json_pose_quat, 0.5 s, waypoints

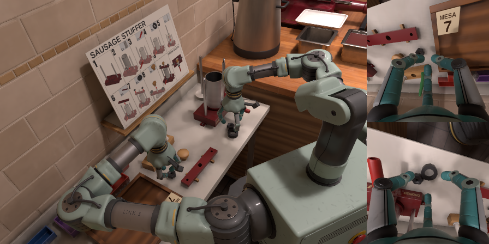R 562 -96 72, 0 -1 -100, -29 96 -1, 63, tips 0 -40 147, 34 20 147, -34 20 147. L 409 258 124, 13 -8 -99, -77 62 -15, 17, tips 0 17 146, 14 -9 146, -14 -8 146. Base. Camera -218 365 921, 70 -22 -68, -38 -92 -10
{"right": {"position": [0.562, -0.096, 0.072], "rotation": [0.002, -0.149, 0.989, -0.004], "gripper": 0.063, "thumb": [0.000, -0.040, 0.147], "index": [0.034, 0.020, 0.147], "middle": [-0.034, 0.020, 0.147]}, "left": {"position": [0.409, 0.258, 0.124], "rotation": [0.040, -0.432, 0.899, -0.062], "gripper": 0.017, "thumb": [0.000, 0.017, 0.146], "index": [0.014, -0.009, 0.146], "middle": [-0.014, -0.008, 0.146]}, "base": [0.000, 0.000, 0.000]}

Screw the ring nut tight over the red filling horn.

{"right": {"position": [0.558, -0.092, 0.064], "rotation": [0.001, -0.152, 0.988, -0.002], "gripper": 0.062}, "left": {"thumb": [0.000, 0.016, 0.147], "index": [0.014, -0.008, 0.146], "middle": [-0.014, -0.008, 0.147]}, "base": [0.000, 0.000, -0.001]}
